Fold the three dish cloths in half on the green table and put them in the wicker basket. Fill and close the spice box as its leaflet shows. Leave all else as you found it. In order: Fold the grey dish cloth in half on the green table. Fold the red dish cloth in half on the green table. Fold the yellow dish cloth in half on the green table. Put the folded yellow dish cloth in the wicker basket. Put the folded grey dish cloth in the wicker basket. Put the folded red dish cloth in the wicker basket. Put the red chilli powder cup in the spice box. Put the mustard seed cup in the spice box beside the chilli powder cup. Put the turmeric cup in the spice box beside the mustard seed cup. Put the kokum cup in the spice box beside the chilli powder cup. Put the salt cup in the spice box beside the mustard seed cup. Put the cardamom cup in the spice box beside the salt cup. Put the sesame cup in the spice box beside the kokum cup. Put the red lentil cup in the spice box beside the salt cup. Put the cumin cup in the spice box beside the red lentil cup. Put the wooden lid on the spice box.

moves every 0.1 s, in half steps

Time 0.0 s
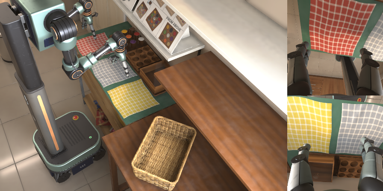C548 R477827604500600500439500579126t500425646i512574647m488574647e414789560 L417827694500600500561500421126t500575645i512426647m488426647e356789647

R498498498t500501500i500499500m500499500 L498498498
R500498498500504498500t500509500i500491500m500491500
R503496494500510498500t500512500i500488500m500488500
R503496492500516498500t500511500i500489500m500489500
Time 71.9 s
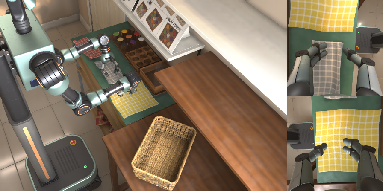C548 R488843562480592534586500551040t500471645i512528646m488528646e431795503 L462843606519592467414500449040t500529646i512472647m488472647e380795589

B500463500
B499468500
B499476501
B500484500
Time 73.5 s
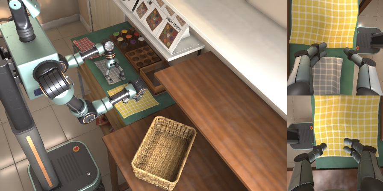C548 R496843551481592534586500551048t500467645i512532646m488532646e439795489 L470843595520592467414500449047t500533646i512469647m488468647e389794575

R528500499 L530500501i500493500
R530502501500500496500i500503500 L534504504502500498500
R532504502 L536506504502500496500
R532506500500500496500 L534506502502500496500
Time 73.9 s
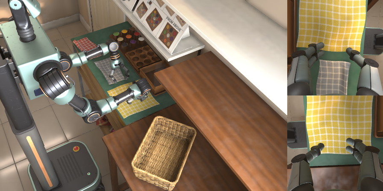C548 R502844551482592534586498551057t500463645i512536646m488536646e445793489 L477844595521592467414502449056t500538645i512464647m488464647e394792577

R530510499500500496500 L532508502502500496500
R526512501500500496500 L530510501502500496500
R524514501500500496500 L526514503502500496500
R520514498501500494500 L522516502502498496500
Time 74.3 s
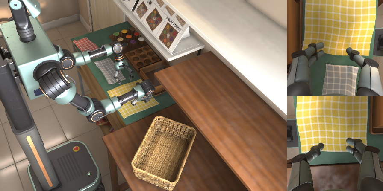C548 R509847551484593534586496551057t500462645i512536646m488536646e450791489 L484847596523592469414505450057t500538645i512464647m488464647e399789578

R512516499 L514516502500498496500
R506518499500500496500 L508516501500500496500
R502518500 L502520500502500496500
R500520500 L500522500
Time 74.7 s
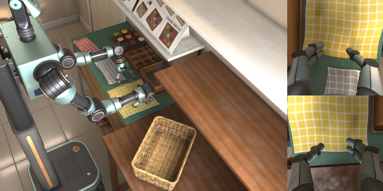C548 R511852551487593534586493551057t500462645i512536646m488536646e451791489 L487852596526592470414507449057t500538645i512464647m488464647e400788579

R498522500500500498500 L498524498
R498524498 L498524500
R496524500 L498522500
R498518500 L498518500
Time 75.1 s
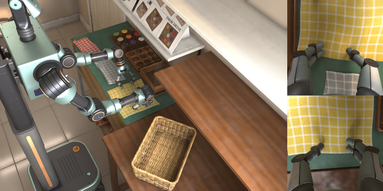C548 R511857551487593534586493551057t500463645i512536646m488536646e451791489 L487857596526592470414507449057t500538645i512464647m488464647e401788580

R498510500 L498510500
hold
hold
hold
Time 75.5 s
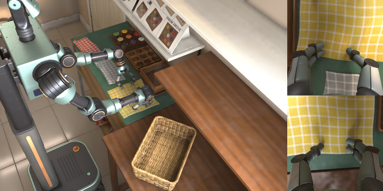C548 R511857551487593534586493551057t500462645i512536646m488536646e452790490 L487857596526592470414507449057t500538645i512464647m488463647e402787581

Rt500503500i500498500m500498500 Lt500496500i500503500m500503500
Rt500510499i500493499m500493499 Lt500487498i500510498m500510498
Rt500522495i500483497m500484497 Lt500476494i500518496m500518496
Rt500534489i500475494m500475494 L498504500502500498500t500465488i500525493m500527493
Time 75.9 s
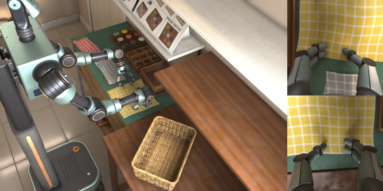C548 R511858551487593534586493551034t500476643i512526645m488528645e452790490 L487858596526592470414508449029t500522642i512476644m488473645e402787581

Rt500531489i500476494m500476494 Lt500474490i500521494m500524494
R494500497500500498500t500488505i500507503m500505503 L494500495500500498500t500514505i500491503m500494503
R494498497t500478509m500515506 L494498495t500523510m500483506
R496498498502500498500t500481508i500513504 L496498498500500498500t500519508i500487505m500481507
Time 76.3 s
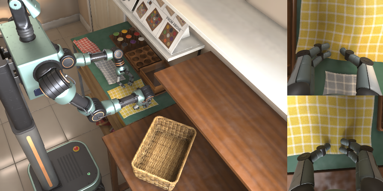C548 R511858551488593534586492551023t500480643i512522645m488518644e451791489 L487858596527592470414509449023t500521643i512478645m488482644e400788580

Rt500492502i500505501m500516505 Lt500507503i500495502m500483505
Rt500498501i500500501m500505502 L502504500500500498500t500502501m500494502
R500504500500500498500i500499500 Lt500496500i500503500m500503500
Rt500501501i500496500m500501501 L498506500502500498500t500488497i500510498m500512497
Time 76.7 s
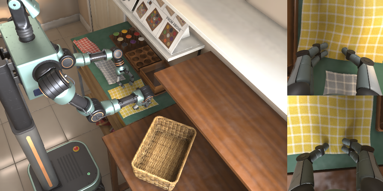C548 R511857551490593535586490551033t500475645i512525647m488525647e451791489 L487857596528591471414510449033t500525645i512475647m488474647e400788580

Rt500509498i500492498m500493498 Lt500477491i500518494m500521493
R500504500502500498500t500519493i500485495m500483494 L500506500502500498500t500470486i500523491m500526490
Rt500530486i500478491m500474490 L498502498t500480491i500517494m500520493
R496502498500500498500t500525487i500480492m500475491 L496498498500500498500t500514508i500491505m500491505
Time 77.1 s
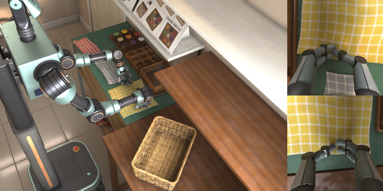C548 R512858551490593536585489551002t500493639i512511642m488512643e450792489 L487858596529591472415512449000t500500635i512494640m488494640e399789579

R494500497500500496500t500514494i500487496m500484495 L496496498502500496500i500488506m500485507
R496496500502500496500t500483511i500512507m500512507 L496498498t500515508i500491505m500485507
Rt500483509i500511506m500513506 L498500498502500496500m500486506
R502498500502500496500t500488508i500506505m500509505 Lt500500501i500502500m500497503
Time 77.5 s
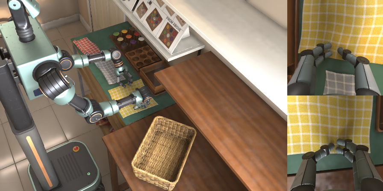C548 R511858551492593537585487551008t500487644i512514646m488510644e448792488 L486858596532591474415515450013t500515644i512483647m488485646e398790578

R502498500503500494500t500499501i500500501m500503502 L500502500500500496500t500496499i500504499m500502500
R498498500505500494500t500510496i500492497m500494498 L500500500503500494500t500484493i500514495m500512495
Rt500518492i500486494m500486495 Lt500474486i500521491m500521491
Rt500513494i500490496m500489496 L498498498t500480489i500517492m500518492
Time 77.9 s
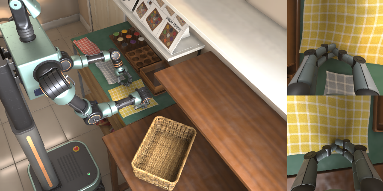C548 R511858551495592539585483550000t500497640i512506643m488505643e446793487 L487858596534591475415517450000t500500638i512495642m488496642e396791576

Rt500491505i500506503m500507503 Lt500513506i500492504m500492504
Rt500491505i500506503m500506503 Lt500511507i500493504m500493504
Rt500497502i500502501m500502501 Lt500505504i500498502m500498502
R500498500t500502501i500498501m500499501 Lt500501503i500502502m500501502
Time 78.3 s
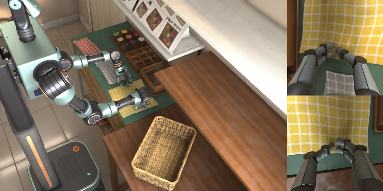C548 R511858551495592539585483550001t500491644i512510645m488508645e446793487 L487857596534591475415518450000t500509644i512491646m488492645e396791576

R500498500m500498501 L500498500t500498501i500503501m500502501
Ri500497501 Lt500498501i500503501m500503501
Rt500503501i500496500m500497501 Lt500496500i500505500m500504501
Rt500503501i500495500m500497501 Lt500495500i500506500
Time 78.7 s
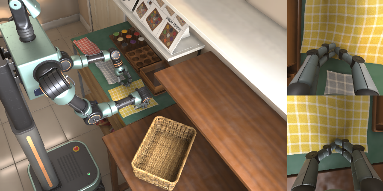C548 R511857551495592539585483550000t500494645i512506646m488506646e446793487 L487857596534591475415518450000t500506645i512495647m488494647e396791576

Rt500504500i500495500m500496500 Lt500495500i500506500m500505500
Rt500505500i500495500m500495500 Lt500498499i500503499m500503499
R496500500500500500500t500503499i500498499m500497499 Lt500487494i500511495m500512495
Rt500515492i500488494m500488494 Lt500477486i500520489m500520490
